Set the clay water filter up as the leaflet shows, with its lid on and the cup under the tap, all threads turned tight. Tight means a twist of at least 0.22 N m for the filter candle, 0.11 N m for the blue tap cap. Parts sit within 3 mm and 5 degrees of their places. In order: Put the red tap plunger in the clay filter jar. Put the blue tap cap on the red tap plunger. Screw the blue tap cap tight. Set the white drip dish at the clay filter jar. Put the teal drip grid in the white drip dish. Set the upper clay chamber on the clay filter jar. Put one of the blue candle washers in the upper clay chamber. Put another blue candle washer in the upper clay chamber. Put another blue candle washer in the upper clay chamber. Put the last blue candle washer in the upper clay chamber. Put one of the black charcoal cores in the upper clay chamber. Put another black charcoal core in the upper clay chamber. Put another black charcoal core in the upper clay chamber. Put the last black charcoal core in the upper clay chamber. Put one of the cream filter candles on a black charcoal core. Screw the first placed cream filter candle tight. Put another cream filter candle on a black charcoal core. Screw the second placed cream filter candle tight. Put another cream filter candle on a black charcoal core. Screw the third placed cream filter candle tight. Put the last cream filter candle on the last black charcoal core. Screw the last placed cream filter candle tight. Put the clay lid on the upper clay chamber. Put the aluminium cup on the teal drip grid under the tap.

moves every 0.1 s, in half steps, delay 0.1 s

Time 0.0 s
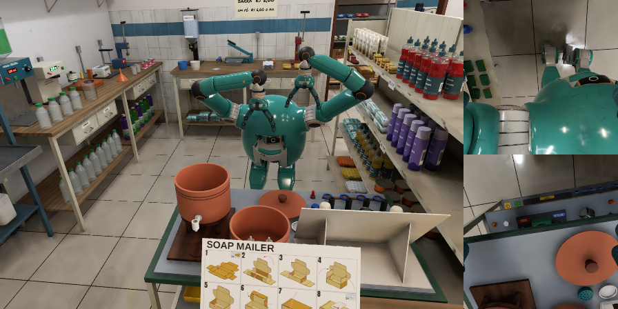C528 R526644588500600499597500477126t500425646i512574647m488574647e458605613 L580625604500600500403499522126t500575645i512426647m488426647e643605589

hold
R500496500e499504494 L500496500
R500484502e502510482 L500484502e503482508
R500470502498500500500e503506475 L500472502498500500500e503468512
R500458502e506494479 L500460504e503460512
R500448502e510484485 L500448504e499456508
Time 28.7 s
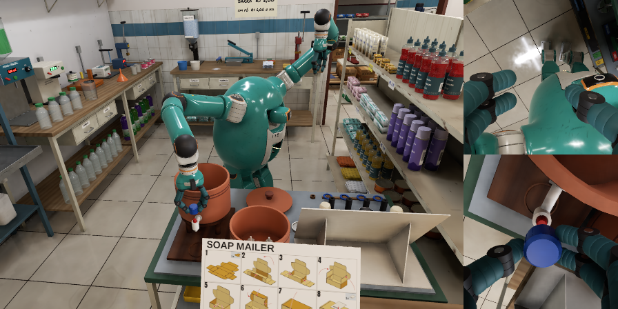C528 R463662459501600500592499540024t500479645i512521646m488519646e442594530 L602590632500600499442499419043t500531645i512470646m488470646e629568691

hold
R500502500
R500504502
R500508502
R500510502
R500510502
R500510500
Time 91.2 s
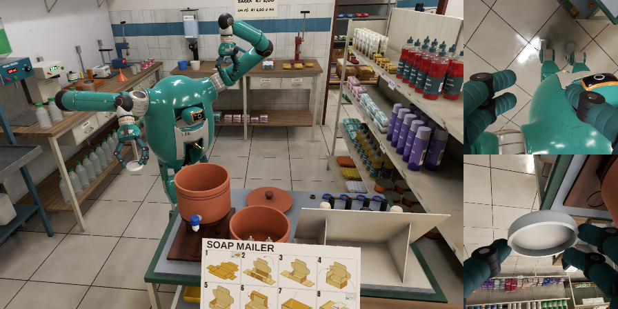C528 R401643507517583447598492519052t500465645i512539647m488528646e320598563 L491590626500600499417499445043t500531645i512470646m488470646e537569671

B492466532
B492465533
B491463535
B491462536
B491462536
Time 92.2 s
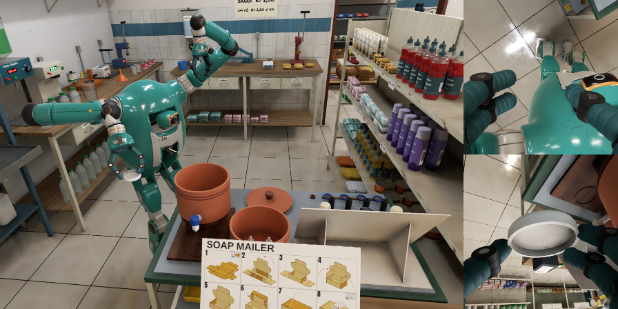C528 R403643489530583454589492544052t500465645i512539647m488528646e311598521 L459590628500600499434499424043t500531645i512470646m488470646e491569684

B492464534
B492466533
B492468531
B493470529
B493471527
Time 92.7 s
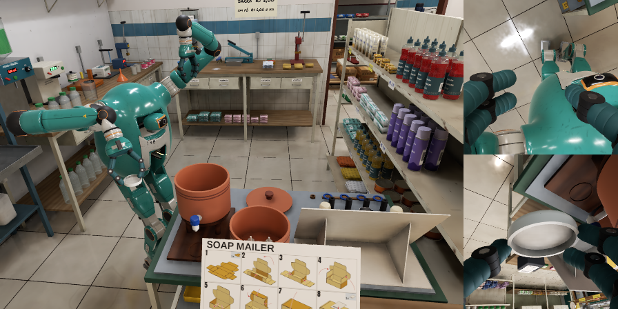C528 R407643481536583458583492555052t500465645i512539647m488528646e311598501 L443590626500600499445499417043t500531645i512470646m488470646e469569685

B493473525
B494477522
B495479520
B496482517
B496485514
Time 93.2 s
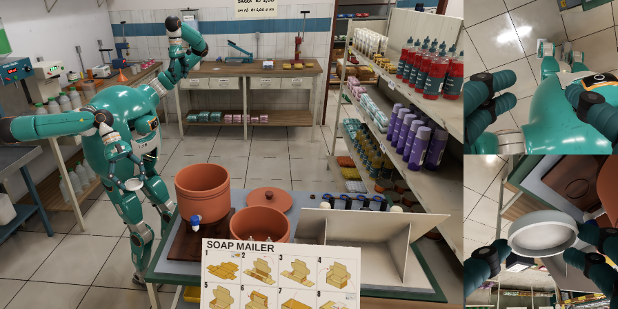C528 R409643475540583461577492563052t500465645i512539647m488528646e312598486 L433590623500600499453500412043t500531645i512470646m488470646e452569684

B497489511
B498492508
B499495505
hold
B501498499
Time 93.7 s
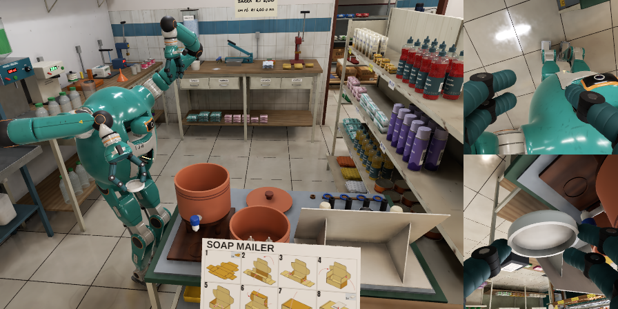C528 R411643473541583463575492566052t500465645i512539647m488528646e313598480 L428590621500600499456500410043t500531645i512470646m488470646e446569684

B503494498
B506490497
B508486496
B510482494
B513479493
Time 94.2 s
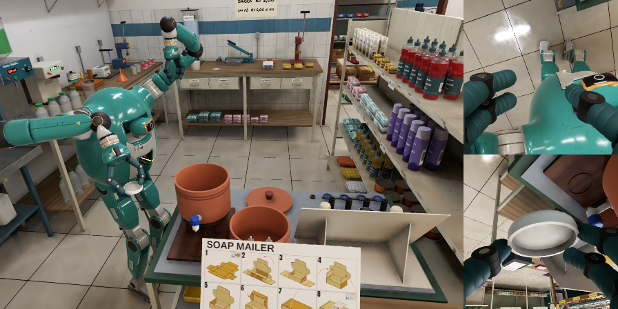C528 R410643468541583462575492565052t500465645i512539647m488528646e312598476 L429590616500600499455499410043t500531645i512470646m488470646e446569678

B515476492
B516473492
B517470491
B518468490
B520466489
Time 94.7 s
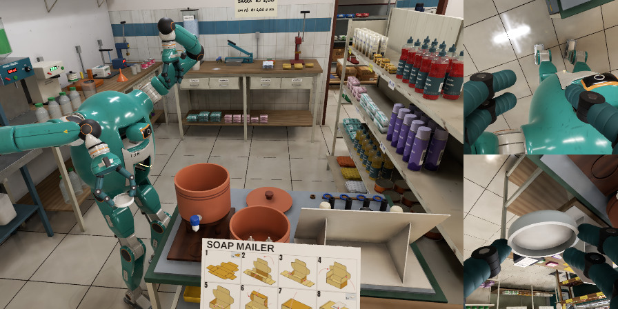C528 R407643452540583461577492563052t500465645i512539647m488528646e309598461 L430590600500600499453499412043t500531645i512470646m488470646e450569659

B521465489
B521463488
B522462488
B522462488
B522463488
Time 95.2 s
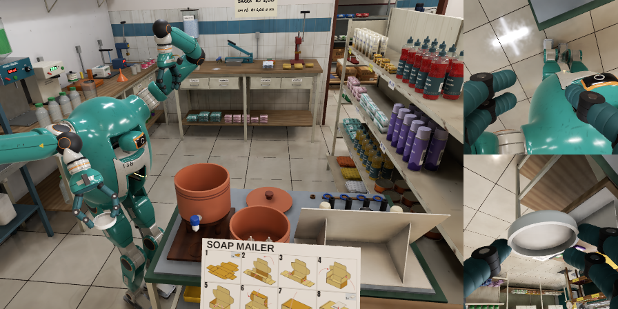C528 R401643424538583460580492559052t500465645i512539647m488528646e304598440 L431590571500600499449499414043t500531645i512470646m488470646e453569632

B522463488
B521464488
B520465489
B520466489
B518469490
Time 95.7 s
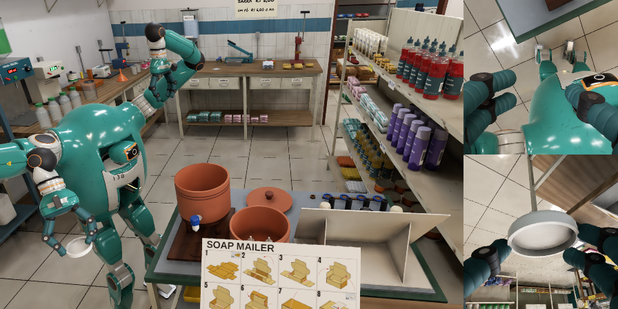C528 R394643401536583458583492556052t500465645i512539647m488528646e297598419 L430590546500600499445499416043t500531645i512470646m488470646e455569603

B517471491
B515474492
B514477493
B512480494
B510483495
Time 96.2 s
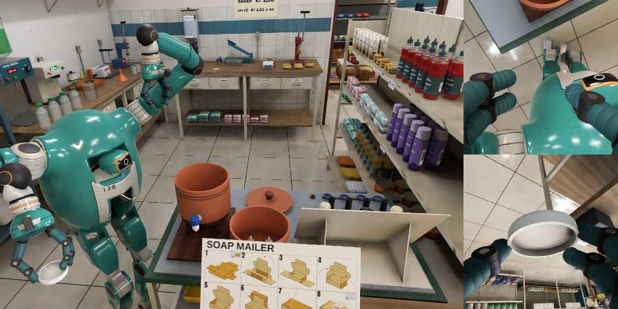C528 R387643379535583457585492553052t500465645i512539647m488528646e292598403 L429590523500600500442500418043t500531645i512470646m488470646e456569582

B507487496
B505491497
B503495498
hold
hold
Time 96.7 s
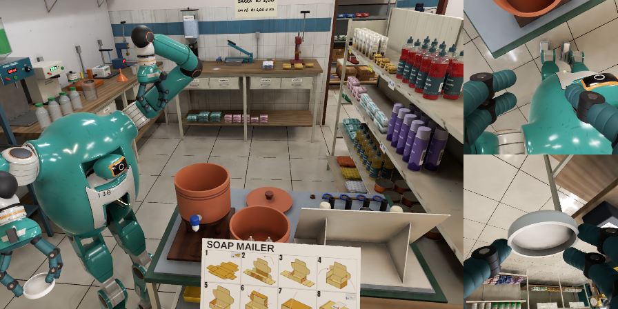C528 R384643371534583456585492551052t500465645i512539647m488528646e289598396 L428590514500600500441500419043t500531645i512470646m488470646e456569573

hold
hold
hold
R509506509500494504500
R521512524503486506500
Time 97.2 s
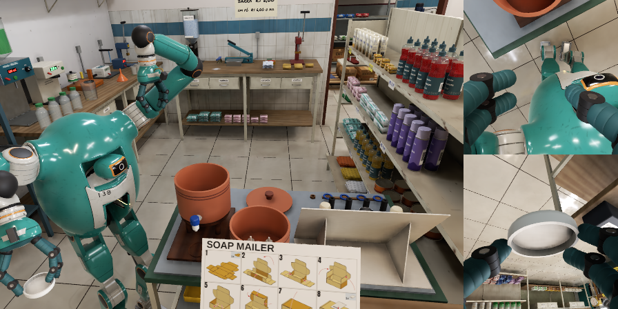C528 R384643372534583456585492551052t500465645i512539647m488528646e289598396 L428590515500600499441499419043t500531645i512470646m488470646e456569573

R537522538505476509500
R550532553506466513500
R560538564508458515500
R565540571508452513500
R567542571507450511500
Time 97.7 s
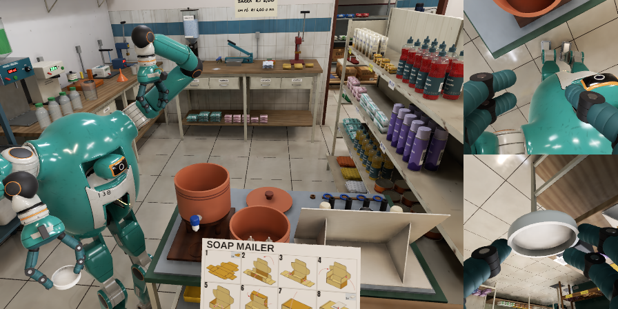C528 R395650384535588469569498572052t500465645i512539647m488528646e301602391 L428590515500600499441500419043t500531645i512470646m488470646e456569573

R567542571509450509500
R569542573509450507500e575528487
R567542573507450505500
R567542573506450501500
R567544573508450499500
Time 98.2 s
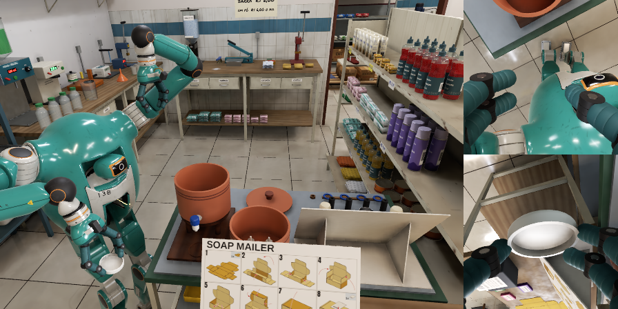C528 R414662405536593493528496596052t500465645i512539647m488528646e321611386 L428590515500600499441500419043t500531645i512470646m488470646e456569573

R567544571508450497500
R567544573507450495500
R567542571507450491500
R567542571507450489500e566540516
R567544573507452487500
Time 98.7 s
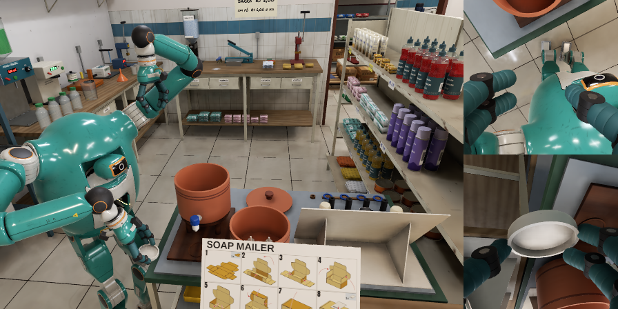C528 R433674425537591517480490597052t500465645i512539647m488528646e341623388 L428590515500600499441500419043t500531645i512470646m488470646e456569573

R567542571506454485500
R562540565506456483500
R555534558506462483500
R539526544505472487500
R526518529503482492500
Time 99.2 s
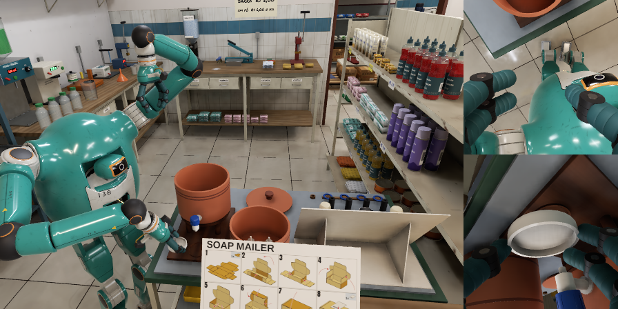C528 R450685445536585538440490579052t500465645i512539647m488528646e358636396 L428590515500600499441500419043t500531645i512470646m488470646e456569573

R512508513501492494500
hold
R500500498
hold
hold
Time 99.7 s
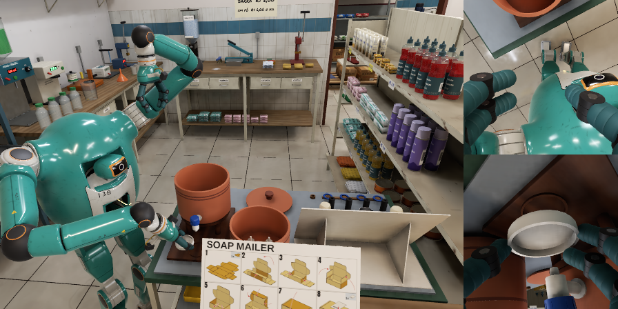C528 R453687449537583543433492574052t500465645i512539647m488528646e361639398 L428590515500600499441500419043t500531645i512470646m488470646e456569573

R503508506
R507518511
R514532520
R519542528
R524546529
